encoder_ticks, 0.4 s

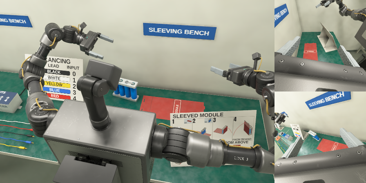R joints 16 79 28 117 -59 25 -73, 478 -409 491, 67 69 -29, 64 -73 -26, 108. L joints 79 44 -41 92 -68 44 -124, 534 159 486, -10 -97 -24, -98 14 -17, 110. Torso joints 819. Base. Camera -385 -274 1185, 67 21 -71, 24 -97 -6
2225,2947,2364,3377,1380,2331,1222,108,2947,2548,1579,3093,1274,2552,638,110,819,0,0,2048

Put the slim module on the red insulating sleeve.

2325,2915,2182,3315,1557,2408,1305,104,2947,2548,1579,3093,1273,2552,638,110,819,0,0,2048
